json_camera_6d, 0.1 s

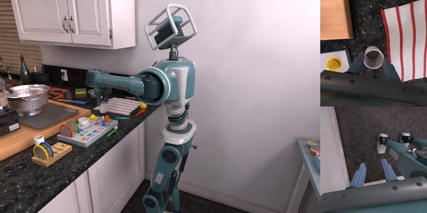R 205 458 1705, -6 99 10, -17 9 -98, 40. L -408 -27 1447, -17 85 50, 68 -27 68, 48. Base. Camera 1529, 2 -93 -37
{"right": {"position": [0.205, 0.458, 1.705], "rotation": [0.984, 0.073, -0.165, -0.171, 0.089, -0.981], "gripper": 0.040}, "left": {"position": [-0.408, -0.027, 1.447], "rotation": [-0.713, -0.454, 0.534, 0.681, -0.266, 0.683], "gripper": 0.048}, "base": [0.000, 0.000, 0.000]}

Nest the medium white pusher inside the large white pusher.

{"right": {"position": [0.205, 0.458, 1.705], "rotation": [0.984, 0.073, -0.165, -0.171, 0.089, -0.981], "gripper": 0.040}, "left": {"position": [-0.410, -0.063, 1.422], "rotation": [-0.716, -0.453, 0.532, 0.678, -0.267, 0.685], "gripper": 0.041}, "base": [0.000, 0.000, 0.000]}
